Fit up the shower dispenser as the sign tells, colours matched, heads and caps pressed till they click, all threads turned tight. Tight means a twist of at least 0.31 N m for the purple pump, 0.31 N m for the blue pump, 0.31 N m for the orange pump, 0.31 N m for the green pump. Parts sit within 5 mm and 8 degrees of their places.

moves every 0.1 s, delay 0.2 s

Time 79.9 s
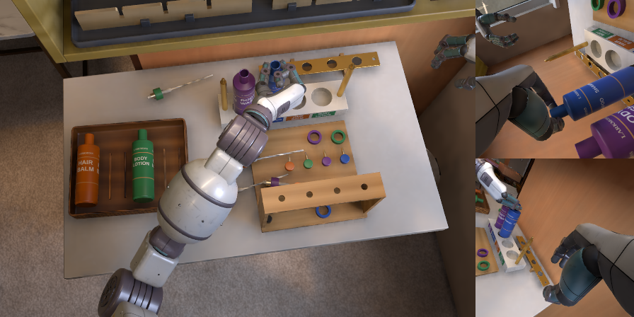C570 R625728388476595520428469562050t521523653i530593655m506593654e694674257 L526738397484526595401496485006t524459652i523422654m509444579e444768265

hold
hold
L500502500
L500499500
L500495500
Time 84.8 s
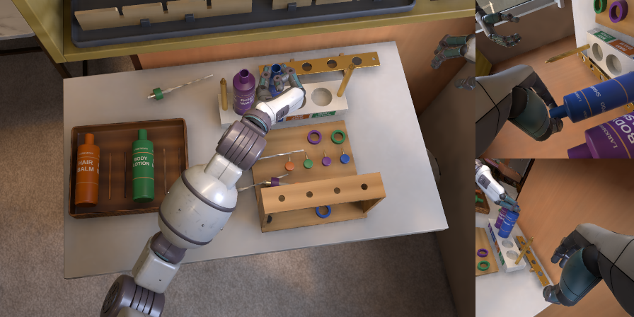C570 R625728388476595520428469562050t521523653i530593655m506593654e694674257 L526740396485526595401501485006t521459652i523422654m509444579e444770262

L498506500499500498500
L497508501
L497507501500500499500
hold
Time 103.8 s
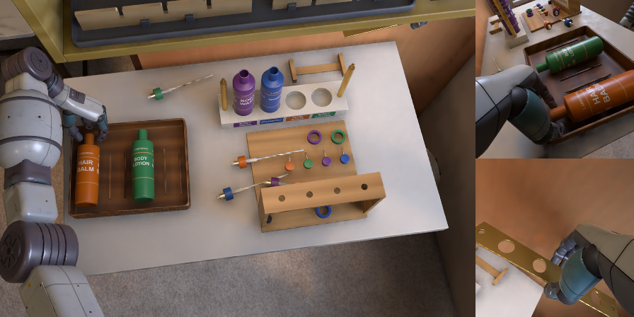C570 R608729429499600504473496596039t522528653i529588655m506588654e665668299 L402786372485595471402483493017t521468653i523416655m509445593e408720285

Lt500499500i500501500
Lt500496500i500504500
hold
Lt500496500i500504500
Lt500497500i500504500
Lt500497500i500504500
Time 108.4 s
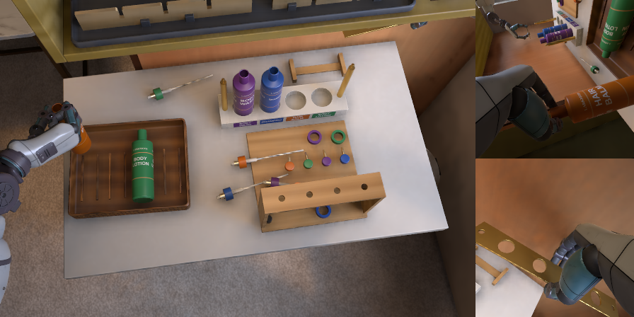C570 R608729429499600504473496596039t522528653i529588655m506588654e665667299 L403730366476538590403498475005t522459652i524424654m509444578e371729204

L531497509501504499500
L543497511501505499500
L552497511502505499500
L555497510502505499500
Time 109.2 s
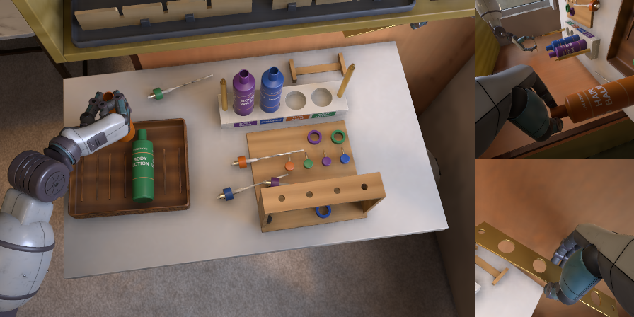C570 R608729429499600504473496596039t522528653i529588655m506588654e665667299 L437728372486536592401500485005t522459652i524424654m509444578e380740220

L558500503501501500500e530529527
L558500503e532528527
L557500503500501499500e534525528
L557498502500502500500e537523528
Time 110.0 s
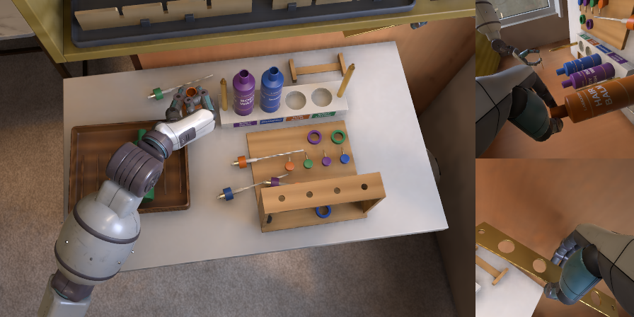C570 R608729429499600504473496596039t522528653i529588655m506588654e665667299 L483728375488535593401500487005t522459652i524424654m509444578e408760242

L557500503e546518524
L557500503500501500500e547516523
L557499503
L557500503501501500500
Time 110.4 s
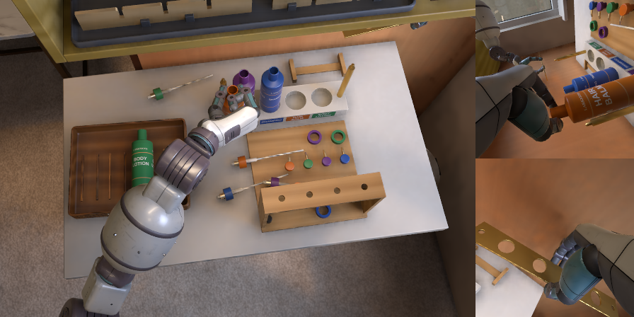C570 R608729429499600504473496596039t522528653i529588655m506588654e665667299 L506729377489535593401501488005t522459652i524424654m509444578e426767252

L557500504
L556501506500502499500e546507518
L552503516500503499500e538500521
L544508527501504499500e516486528
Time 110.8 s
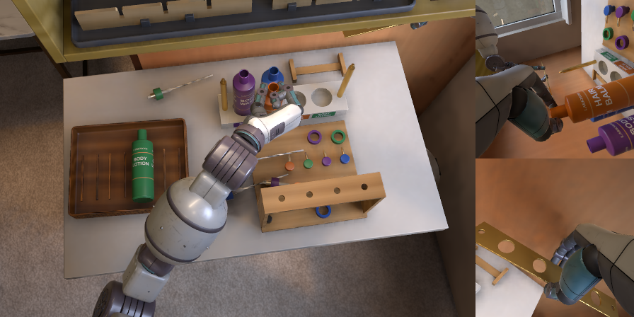C570 R608729429499600504473496596039t522528653i529588655m506588654e665667299 L529729379490535593401502489005t522459652i524424654m509444578e444771261

L529510539501504499500e500478530
L513513544501505498500e495478526
L504511538501505498500t506469487
L500507525
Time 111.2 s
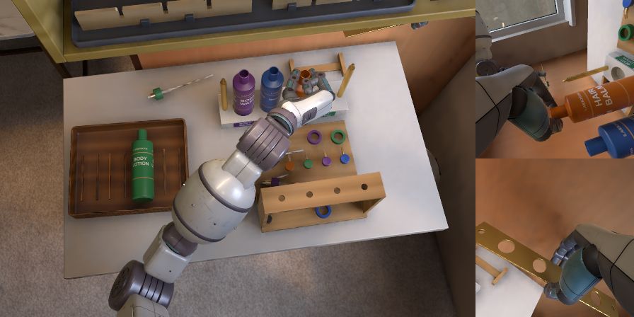C570 R608729429499600504473496596039t522528653i529588655m506588654e665667299 L543733393495534594400503494005t522459652i524424654m509444578e449764271

L499502512
hold
L498500500500501500500
hold
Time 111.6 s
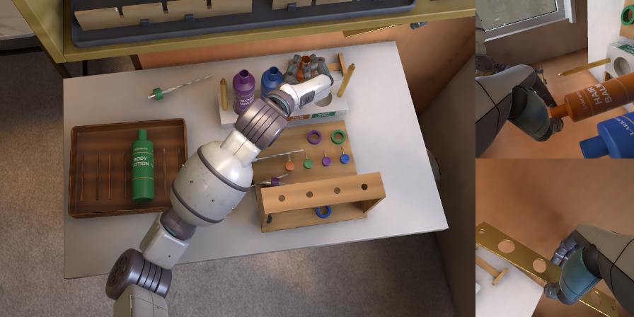C570 R608729429499600504473496596039t522528653i529588655m506588654e665667299 L544735400498533594400504497005t523459652i524424654m509444578e449761275

hold
hold
hold
hold
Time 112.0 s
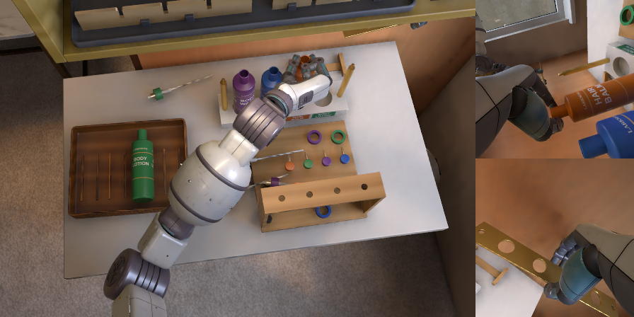C570 R608729429499600504473496596039t522528653i529588655m506588654e665667299 L543735400499533594400504498005t523459652i524424654m509444578e448761275

hold
L500499499
hold
Rt503536488i500475493m500487496
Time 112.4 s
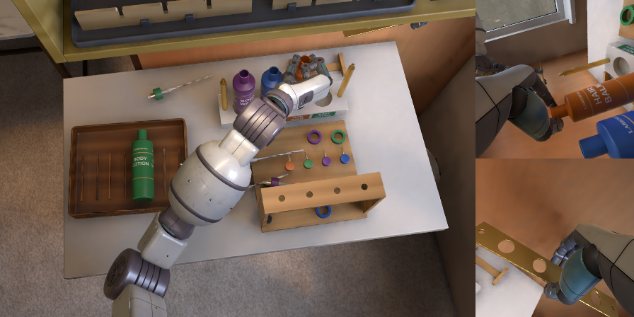C570 R608729429499600504473496596039t522528653i529588655m506588654e665667299 L543735400499533594400504498005t523459652i524424654m509444578e448761275

hold
hold
L499501500
L499503501
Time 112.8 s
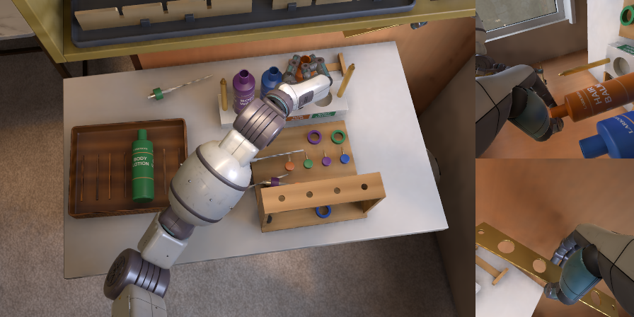C570 R608729429499600504473496596039t521528653i530588655m506588654e665667299 L543735400499533594400504498005t523459652i524424654m509444578e448761275

L498506501
L499507501
L499508500
L500507499
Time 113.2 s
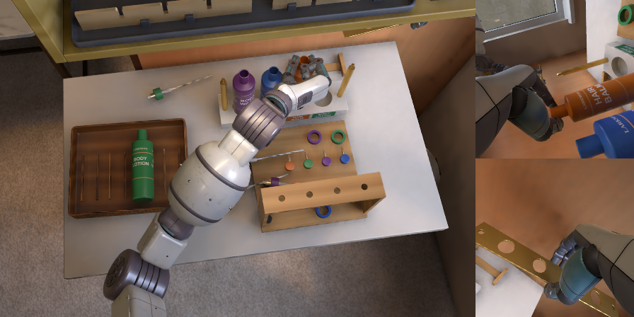C570 R608729429499600504473496596039t521528653i530588655m506588654e665667299 L543736400499533594400504498005t523459652i524424654m509444578e447761275

L500506499
L500505500
hold
hold
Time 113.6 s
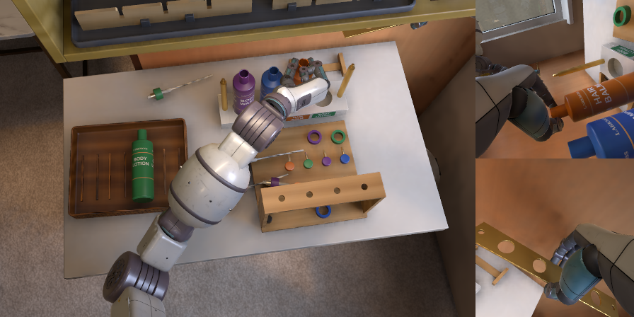C570 R608729429499600504473496596039t521528653i530588655m506588654e665667299 L543739400499533594400504498005t523459652i524424654m509444578e447762273

L500499499
hold
hold
L501502499
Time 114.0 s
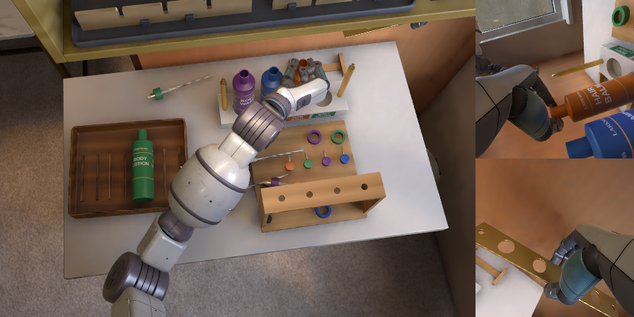C570 R608729429499600504473496596039t521528653i530588655m506588654e665667299 L543740400499533594400504498005t523459652i524424654m509444578e447762273

L501505498501500501500
L502507497
L502506498502500501500
L501504499
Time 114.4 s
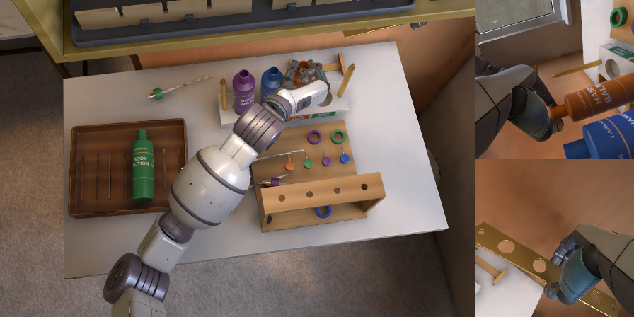C570 R608729429499600504473496596039t521528653i530588655m506588654e665667299 L543742400499533595400503498005t523459652i524424654m509444578e447763272

L500502499t504469488
hold
hold
hold
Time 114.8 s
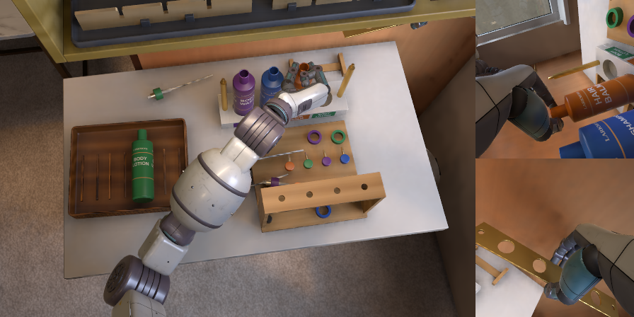C570 R608729429499600504473496596039t521528653i530588655m506588654e665667299 L543743400499531595400503498005t523459652i524424654m509444578e447764271

Lt502484495i503518494
Lt501500500i500501500
Lt500501500i500499500
hold
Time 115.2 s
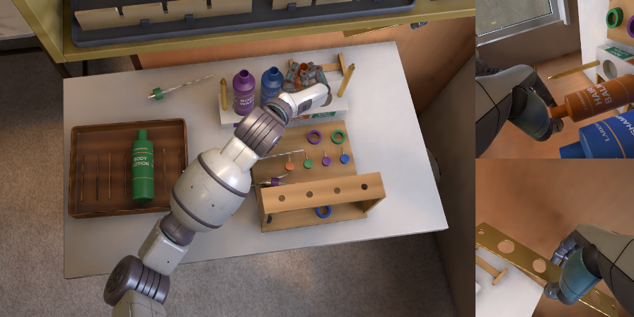C570 R608729429499600504473496596039t521528653i530588655m506588654e665667299 L543743400499531595400503498007t522461652i524423655m509444578e447764271

Lt500499499i500500499
Lt500500499
Lt500504500i499496500m500500501
Lt499509500i498492500m500501506
Lt499508501i498492500m500502509
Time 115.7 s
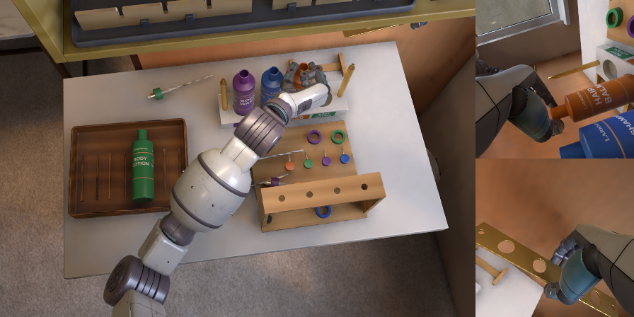C570 R608729429499600504473496596039t521528653i530588655m506588654e665667299 L543743400499531595400503498010t523463652i524421654m509444578e447764271

Lt499504501i499496500m500502509
Li500500501m500500503
Lm500500503
Li500501500m500500503
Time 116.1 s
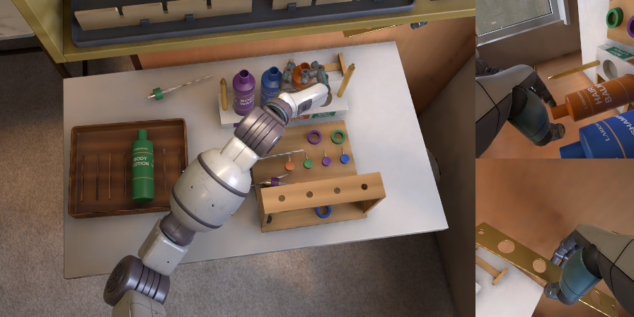C570 R608729429499600504473496596039t521528653i530588655m506588654e665667299 L543743400499531595400503498021t521471653i522413654m509446588e447764271

Lm500500503
L500496500m500500503
L500490500
L496479498498500500500m500500502
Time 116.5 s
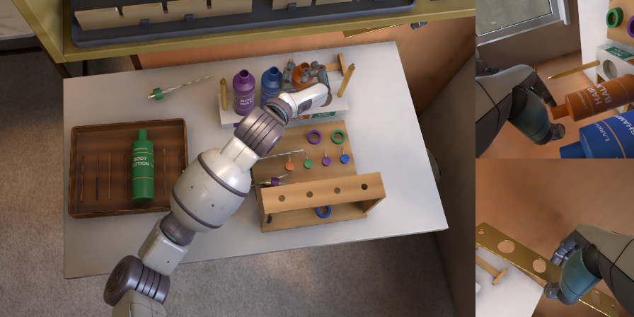C570 R608729429499600504473496596039t521528653i530588655m506588654e665667299 L543743400499531595400503498020t521470653i522414655m509446590e447764271

L489470494493501500500e491485514
L480466491488502500500
L473473488484503500500
L467479487481503499500
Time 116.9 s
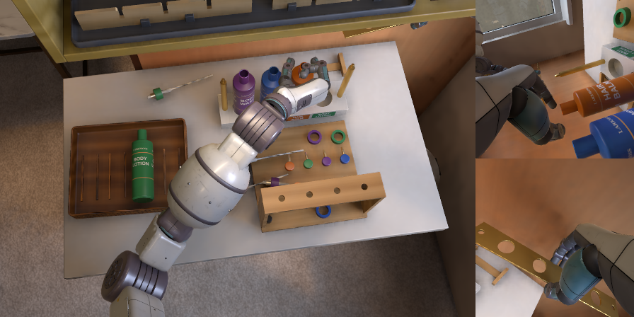C570 R608729429499600504473496596039t521528653i530588655m506588654e665668299 L541734398499537593400503498020t521470653i522413655m509446593e444758276

L465484487480503499500
L462488487480503500500
L456494487480502500500
L451504488481501500500e473485497
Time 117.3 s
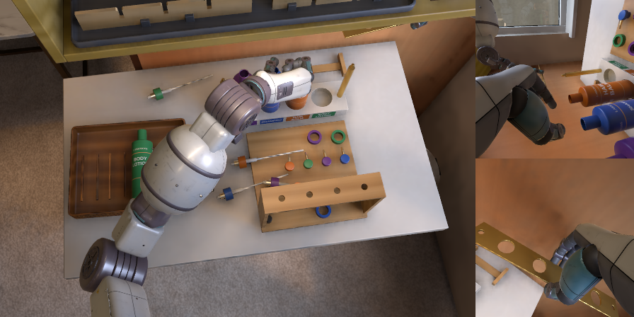C570 R608729429499600504473496596039t521528653i530588655m506588654e665668299 L528727392503558581400503502020t521470653i522413655m509446593e433748281

L448513491484501500500e474492491
L448521493485500500500
L448525495484499500500
L450526496483499500500
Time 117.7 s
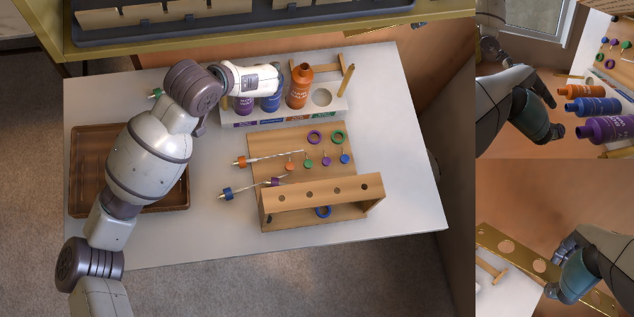C570 R608729429499600504473496596039t521528653i530588655m506588654e665668299 L509730387505576565400504503020t521470653i522413655m509446593e422744278

L452528496481499501500
L453528497480498501500
L454527498480498501500
L454528498480498500500
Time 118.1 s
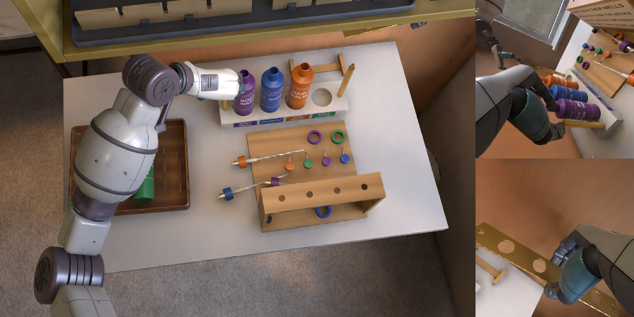C570 R608729429499600504473496596039t521528653i530588655m506588654e665668299 L489741384504589545400504500020t521470653i522413655m509446593e414740275

L455528498481498500500
L454529498481498501500
L455529497480498501500
L455529497480498501500
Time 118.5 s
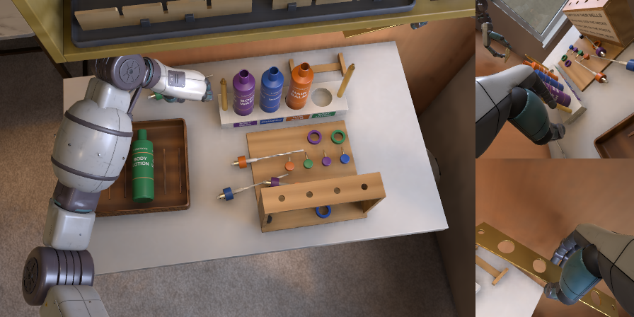C570 R608729429499600504473496596039t521528653i530588655m506588654e665668299 L471753383504598520400504497020t521470653i522413655m509446593e411737276

L455529498481498501500
L454528498481498501500
L456529498481498501500
L463524498484499501500
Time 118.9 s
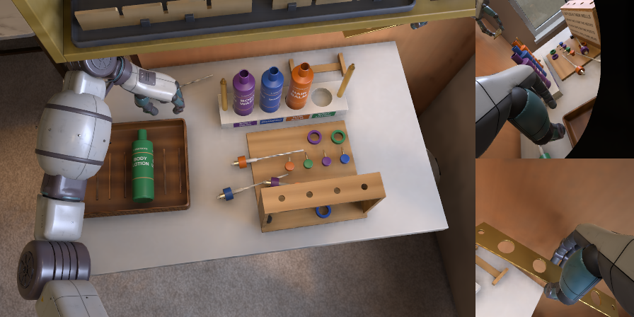C570 R608729429499600504473496596039t521528653i530588655m506588654e665668299 L455763381503600496400503494020t521470653i522413655m509446593e411733279

L474518499489499502500
L485510499494500502500
hold
L498500499
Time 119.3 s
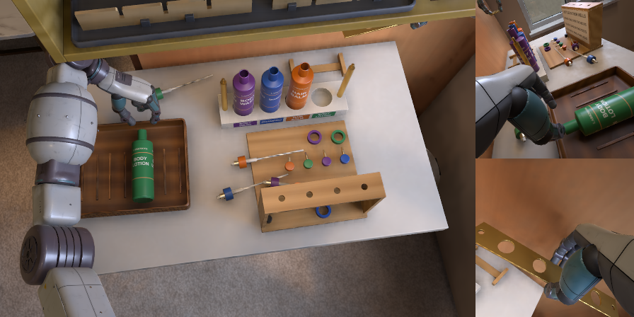C570 R608729429499600504473496596039t521528653i530588655m506588654e665668299 L439773379503596473400501491020t521470653i522413655m509446593e415727286

L500500500
hold
hold
hold
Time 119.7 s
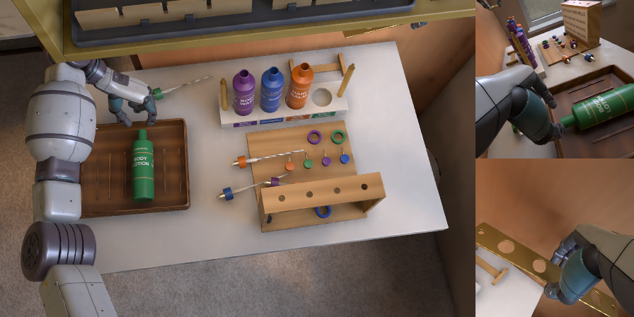C570 R608729429499600504473496596039t521528653i530588655m506588654e665668299 L438774379502596472400500491020t521470653i522413655m509446593e415727286

L500507498t500499500i500502500
L500514496t500495499i500505499m500500499
L500522493t500499500i500501500m499500500
L500523493t500495499i500504499m500500499
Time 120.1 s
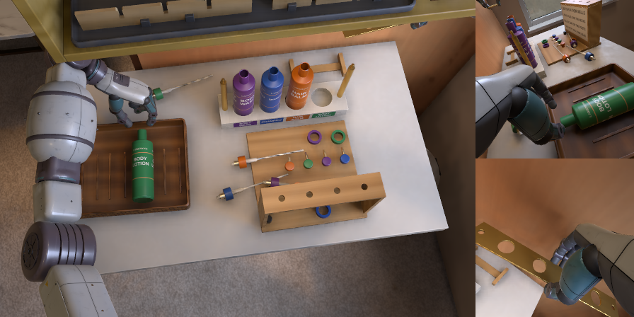C570 R608729429499600504473496596039t521528653i530588655m506588654e665668299 L438776378502596472400500491019t521470653i522414655m509446593e415727286

L500520494t500501500i500499500m500500501
L501514496
L501508497
hold
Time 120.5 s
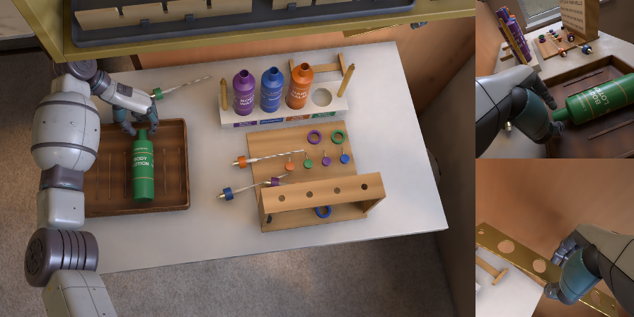C570 R608729429499600504473496596039t521528653i530588655m506588654e665668299 L438785376502596472400500491016t521467653i523416654m509446593e415732283

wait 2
Lt500498501i500501501
Lt500497501i500503501
Lt500496500i500504500
Lt500495500i501507500
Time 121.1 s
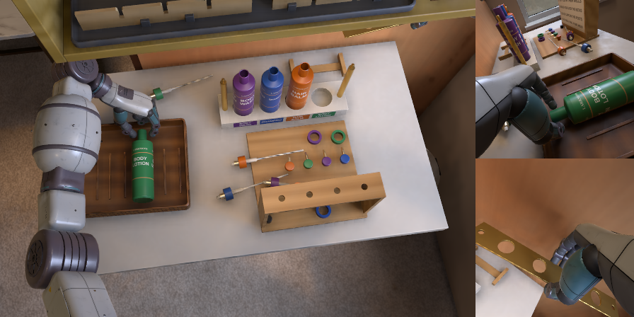C570 R608729429499600504473496596039t521528653i530588655m506588654e665668299 L438786375502596472400500491016t521467653i523416655m509446593e415732283

Lt500495500i501506500
Lt500496500i501506500
Lt500494498i501507498m500500499
Lt502480494i503520493m500500497
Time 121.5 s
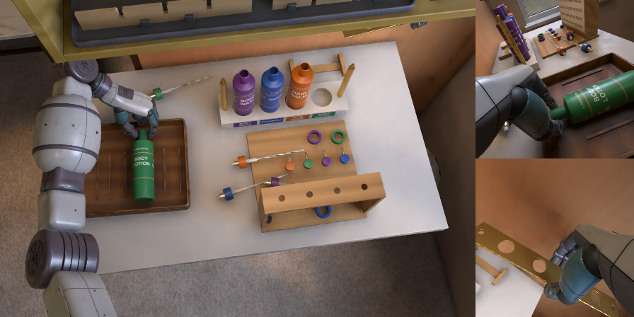C570 R608729429499600504473496596039t521528653i530588655m506588654e665668299 L438786375502596472400500491009t522463654i524421656m509446593e415732283

Lt504467487i506532486m500501496
Lt504464485i506534484m500500496
Lt504464485i507535484m500500496
Lt504465486m500500496
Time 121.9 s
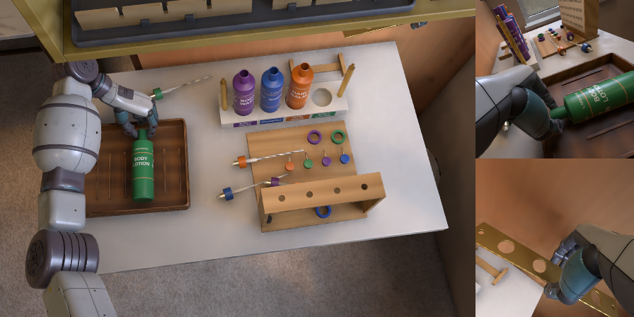C570 R608729429499600504473496596039t521528653i530588655m506588654e665668299 L438786375502596472400500491006t522462653i524424655m509446590e415732283

Lm500500496
Lm500500496
hold
L499499500m500500496
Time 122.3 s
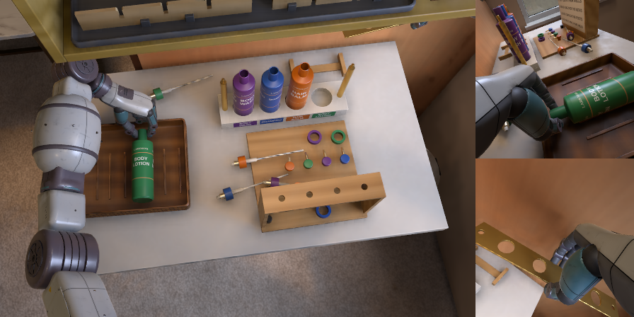C570 R608729429499600504473496596039t521528653i530588655m506588654e665668299 L438786375502596472400500491005t522461653i524424655m509446585e415732283

L500494499503500500500
L500487497506500501500
L500478494511500501500m500499498
L501471492515500501500
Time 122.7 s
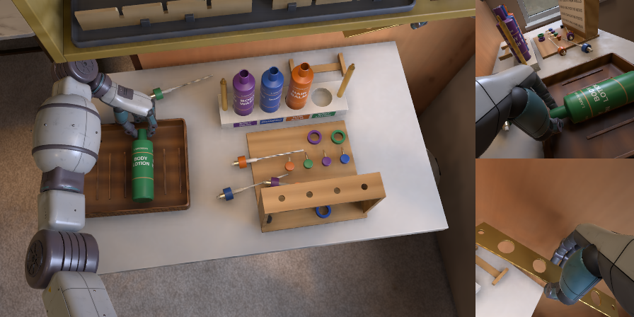C570 R608729429499600504473496596039t521528653i530588655m506588654e665668299 L438785376502596474400500491005t522461653i524424655m509446581e415732282

L500467490519500501500e469507465
L501467489520500501500e470505464
L500468489519500501500e473505465
L501470490519500501500
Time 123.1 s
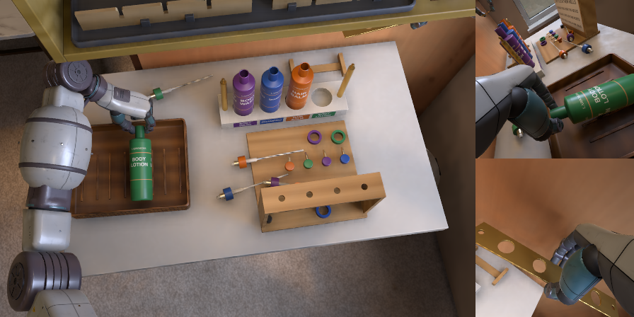C570 R608729429499600504473496596039t521528653i530588655m506588654e665667299 L438773373499600497400499491006t521461653i524424655m509445579e402736267

L500471491519500501500
L500470491520501501500
L500471491520501501500
L501473491519500501500
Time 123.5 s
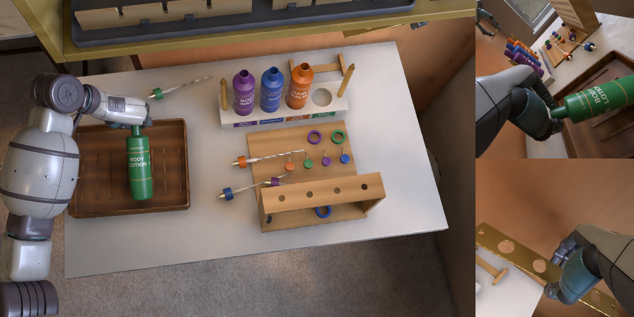C570 R608729429499600504473496596039t521528653i530588655m506588654e665668299 L438762371497598520400499491006t521461653i524424655m509445579e395738257

L501474491519500501500
L501475492520500501500
L500477493520500501500
L500478494519500501500
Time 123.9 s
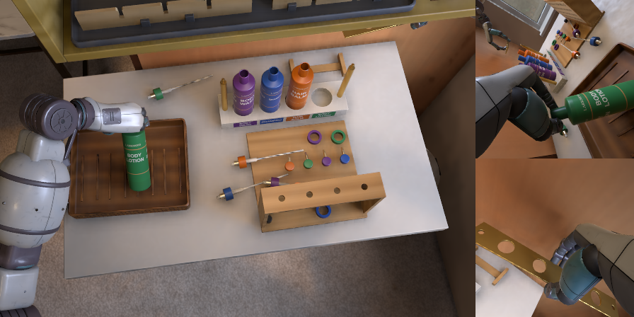C570 R608729429499600504473496596039t521528653i530588655m506588654e665668299 L439750369495589546400499491006t521461653i524424655m509445579e389739245

L500479495519501502500
L500481497520501502500
L500483498520500502500
L500484498520500501500
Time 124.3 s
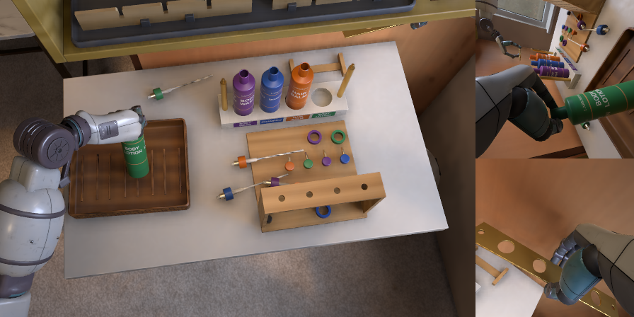C570 R608729429499600504473496596039t521528653i530588655m506588654e665667299 L439740367493570571400499491006t521461653i524424655m509445579e385743231

L500485499519500501500
L500487500518500502500
L500490501514500502500
L499493500510500501500
